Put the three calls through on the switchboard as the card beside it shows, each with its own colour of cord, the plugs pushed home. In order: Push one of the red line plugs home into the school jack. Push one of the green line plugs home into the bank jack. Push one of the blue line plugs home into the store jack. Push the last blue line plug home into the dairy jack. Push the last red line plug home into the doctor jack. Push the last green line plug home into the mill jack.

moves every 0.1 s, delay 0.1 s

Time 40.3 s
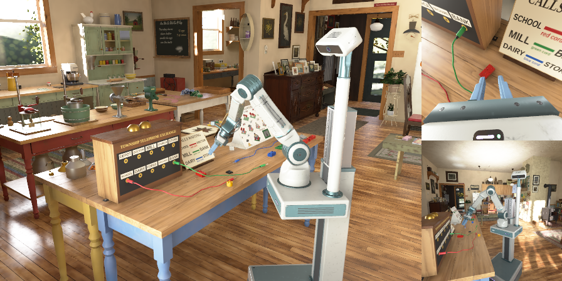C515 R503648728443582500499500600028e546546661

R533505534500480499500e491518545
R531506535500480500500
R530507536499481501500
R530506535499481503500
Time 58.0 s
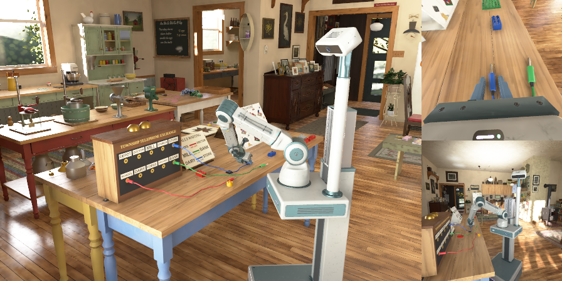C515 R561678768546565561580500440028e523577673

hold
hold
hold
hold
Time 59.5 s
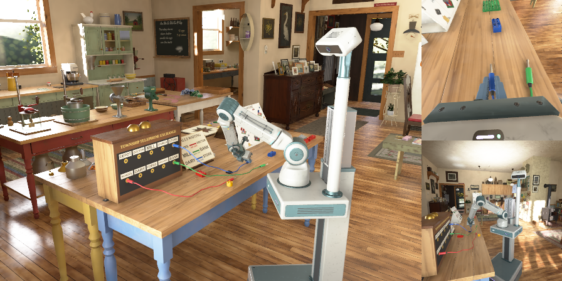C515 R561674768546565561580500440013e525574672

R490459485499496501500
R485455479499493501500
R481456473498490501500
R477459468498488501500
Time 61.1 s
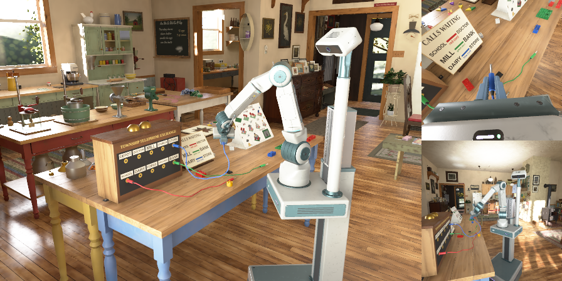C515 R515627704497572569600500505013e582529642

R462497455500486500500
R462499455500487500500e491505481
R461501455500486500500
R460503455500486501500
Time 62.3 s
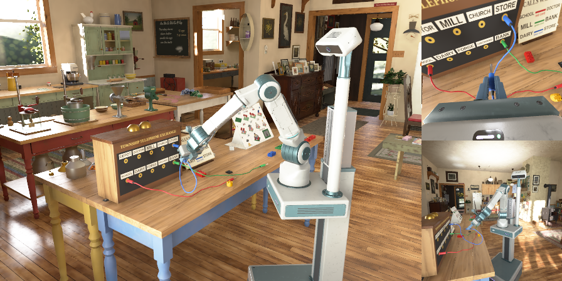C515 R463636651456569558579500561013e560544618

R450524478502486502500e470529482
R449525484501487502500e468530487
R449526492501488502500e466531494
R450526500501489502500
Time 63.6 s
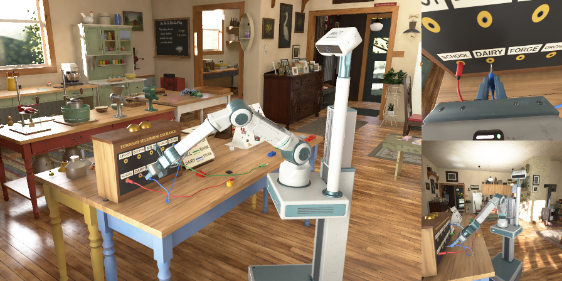C515 R425654649439565546561500580013e534567617

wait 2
R499500501
R497501502
R494501504
R492501506
R491500507
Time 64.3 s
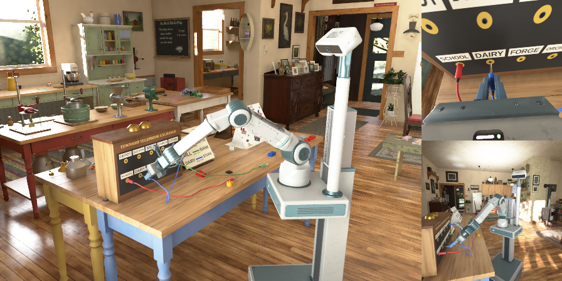C515 R423655650439565546561500579013e532568619

R490500508
R490499510
R490500510
R491499510
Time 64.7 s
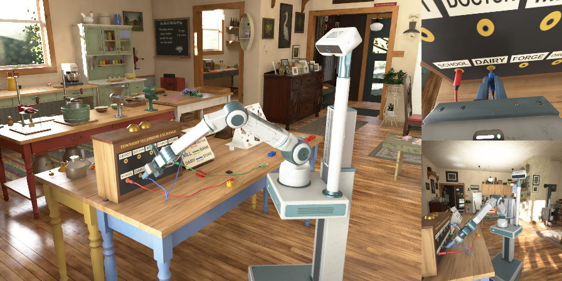C515 R419655653439565546560500580013e529570623

R491500510
R491500511
R491500511
R493500510
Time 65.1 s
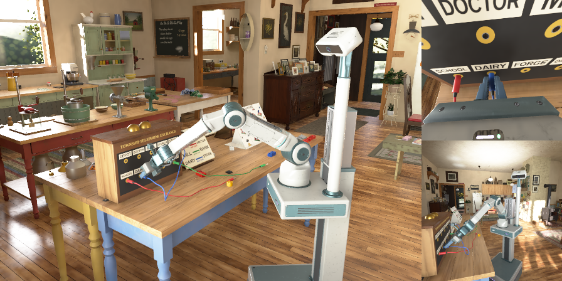C515 R416655655439565545560500580013e527572625

R493500510
R493500510
R493500510
hold
R493500511
R493500510
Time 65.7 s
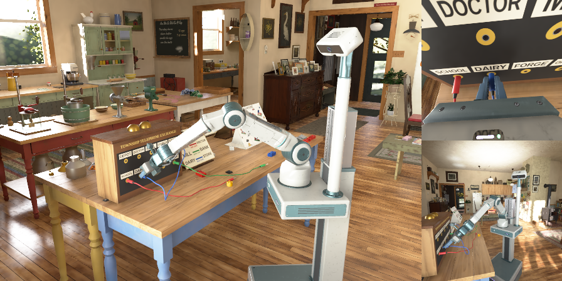C515 R416655655440566545560500580013e527572626

R495500507
R498500504
R500500502
R501500500
R501500499
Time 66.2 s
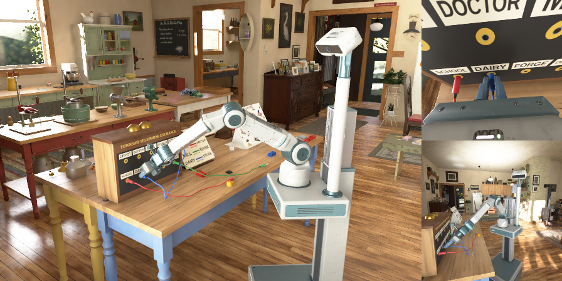C515 R416655655439566545560501580013e528571625

hold
R501500500
R501500499500500500500
hold
hold
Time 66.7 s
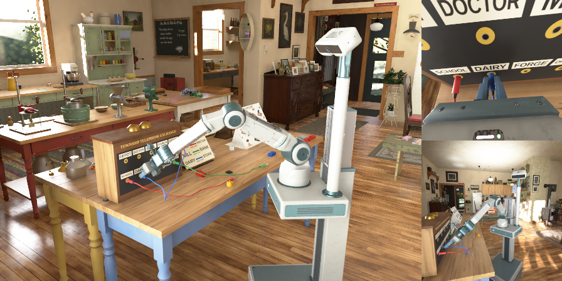C515 R416655655439565545560501580013e528571625

R501500499500500500516
hold
hold
hold
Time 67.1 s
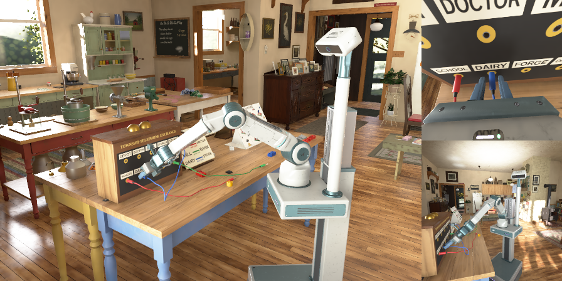C515 R417655654439565545560500580029e528571624

R501499501
R503495500
R506490498
R512481495500501500500
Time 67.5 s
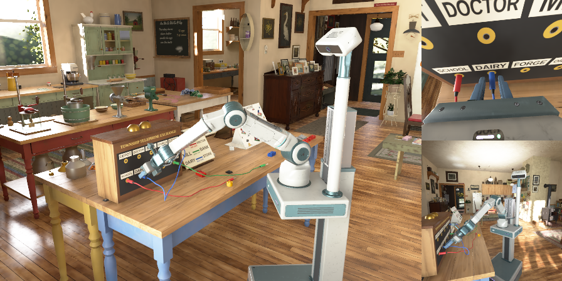C515 R417653654439565545560501580029e528571624

R518472493500502500500
R526462494500506499500e524471497
R532457498499511498500e526470499
R536457501498516498500
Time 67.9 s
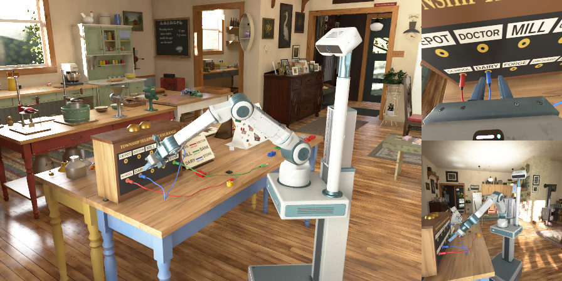C515 R426640652442565549565500576029e536561623

R538459504497518497500
R541463507497520497500
R543465509497520498500
R546468512498520498500
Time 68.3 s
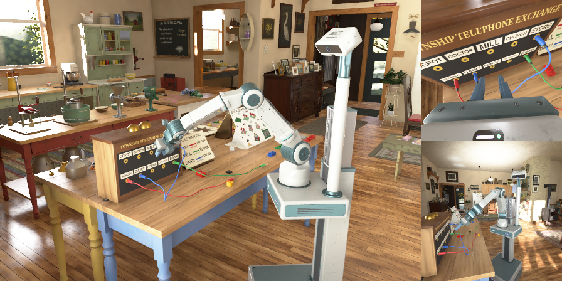C515 R442624654458569559582501557029e546550625

R548472514498520498500
R551479518498520498500
R553484520499520499500
R554491522499520499500
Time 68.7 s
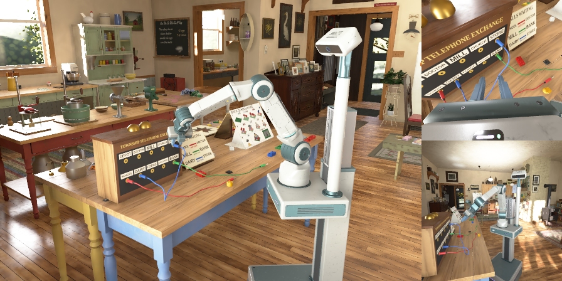C515 R463613661477572566595500532029e557542628

R554499522499520499500e521488505
R552508524500521500500
R550515524500521500500
R548523524501520499500
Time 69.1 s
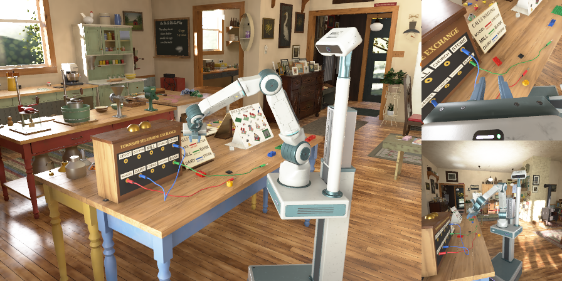C515 R487615672499572569600501500029e567535631

R545528523501520499500
R540534521502520499500
R536538520502520499500
R532542518502520499500
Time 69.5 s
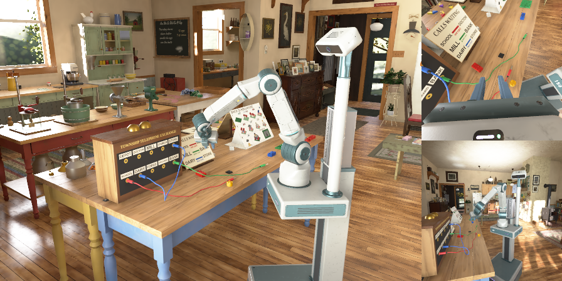C515 R503626680517571568597500475029e566536632

R529544516502519499500
R526546514502519499500
R523547513503519499500
R519548512503518498500e460530503
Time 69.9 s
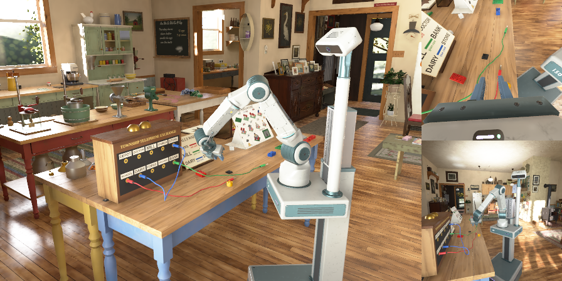C515 R514645687537568563586500449029e554543629

R517549510502517498500e460530514
R513545509501513499500e467526518
R510537508501507500500e475522512
R506526505500503500500
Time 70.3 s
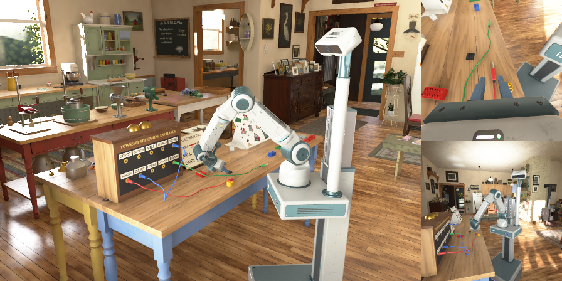C515 R521667692552565555573501431029e536557634

R504516503
R502507502
hold
hold
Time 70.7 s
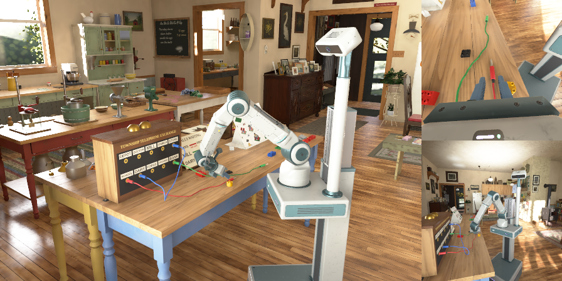C515 R522671693552565555572500431029e534560634

R503501503500499500495
R508503506500498500500
R512505510
R513506512500499500500
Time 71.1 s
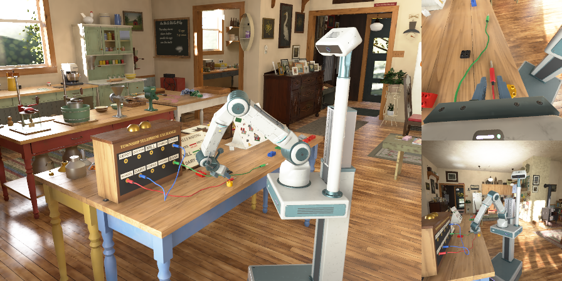C515 R525672694551565556573500432024e534560634

R512508511500499500500
R510510509
R507511507
R504511505
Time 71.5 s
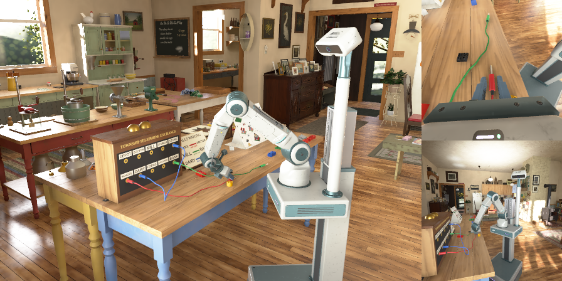C515 R529676699551565556574500433024e532561636

R502508502
R500505500
hold
hold
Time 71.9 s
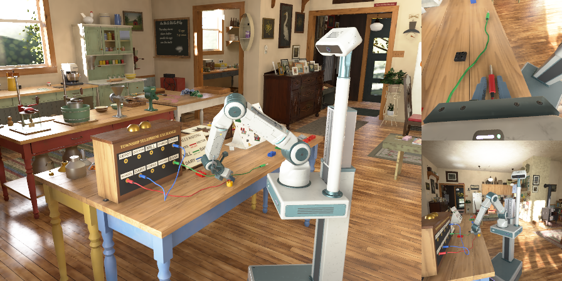C515 R530678700551565556574500433024e530563636

R500502499500500500477
hold
hold
R500502500
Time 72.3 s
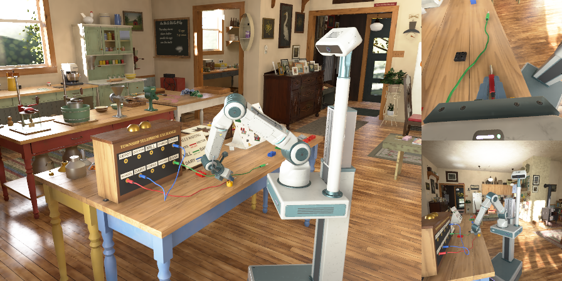C515 R530678699551565556574500433012e530564636

hold
hold
R499496500
R499489500
R499478499499499500500
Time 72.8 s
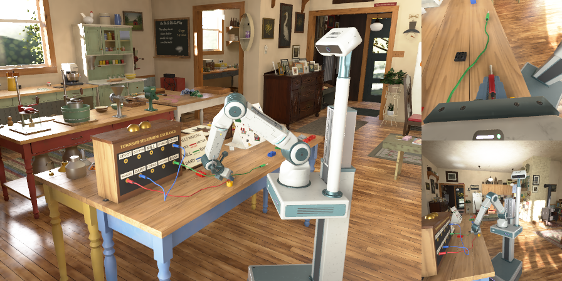C515 R530676699551565556574500433013e532562636

R498468497500498500500
R494459494500493500500
R490452491500488500500
R486450487500484500500
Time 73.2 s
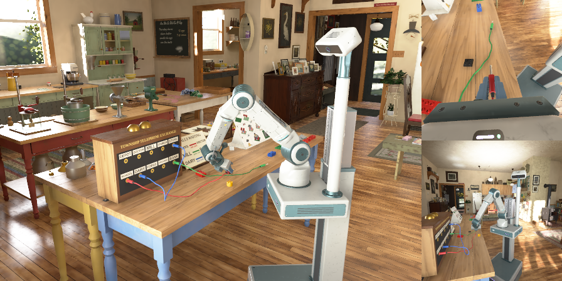C515 R527660697545566560580500440013e544549635

R483451484501482499500
R479453480501481499500
R476456477500481500500
R473459474500481500500
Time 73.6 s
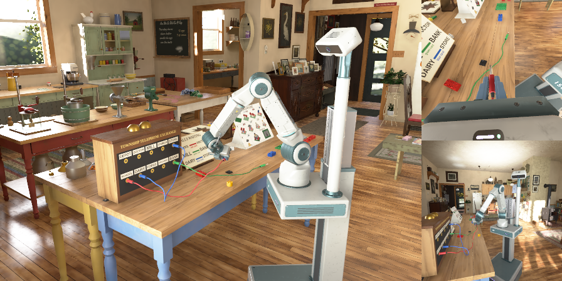C515 R519640689527565571593500464013e562537634

R471462472500482500500
R468466469501482500500
R466469468501481500500
R464473467500481500500
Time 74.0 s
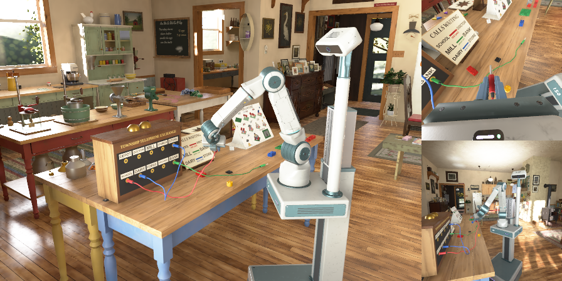C515 R508626677510565575599500487013e570534634

R462477466500481500500
R459482465500481500500
R456486464500481500500
R454491465500481500500
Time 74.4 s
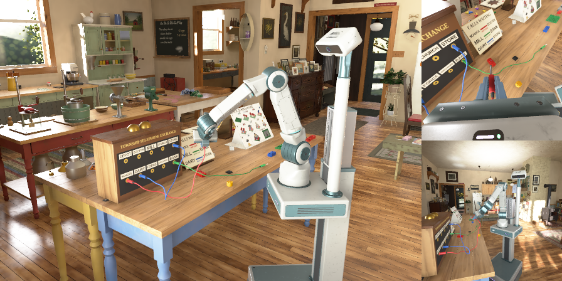C515 R489617660487565575598500518013e571534631

R453495468500481500500
R451500470500480501500
R449504473500481501500
R448509477500481500500e478514488
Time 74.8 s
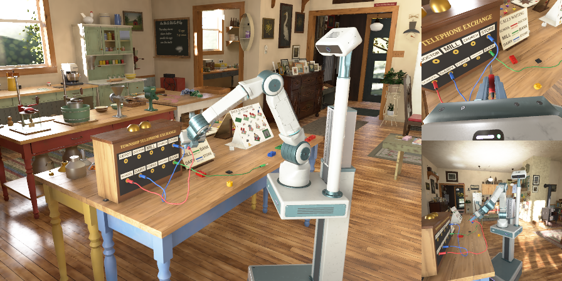C515 R472616648469565569591500541013e567536628

R446514482499481500500e476516490
R446517489499480501500
R446519497500480501500
R447519504500481500500
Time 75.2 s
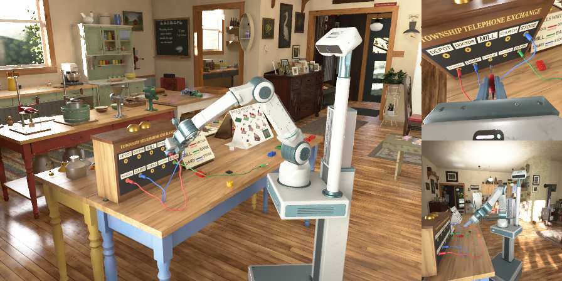C515 R446622641449565557574500567013e554545624

R449519510499483500500
R457516516499489501500
R466512518500494501500
R478506514500497500500
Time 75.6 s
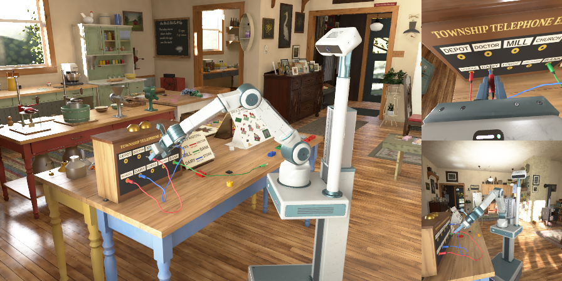C515 R430628645440565547562500578013e544551627

R487503510
R494500506
hold
hold
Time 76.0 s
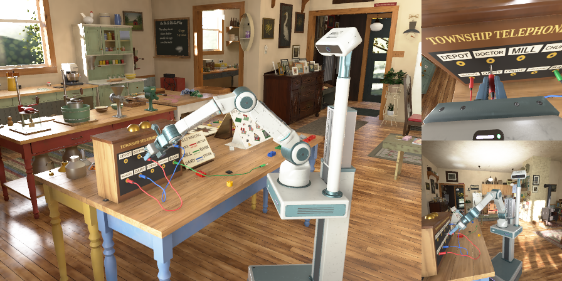C515 R424629649440565546561500580013e539555630

R501500501
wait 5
R498500502
R496500503
R494500505
